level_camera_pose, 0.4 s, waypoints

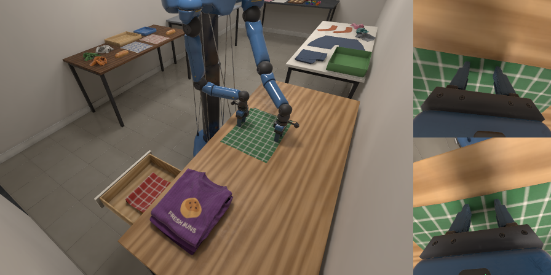R 217 982 1194, 0 100 0, 59 0 81, 54. L 444 982 1030, 1 100 0, -59 0 -81, 54. Base. Camera 1798, -3 68 73, 100 4 0
R554746548500600500559500581054 L611746507501600500441500419054 B500500500

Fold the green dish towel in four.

R554747548500600500559500581054 L611747507500600500441500419051
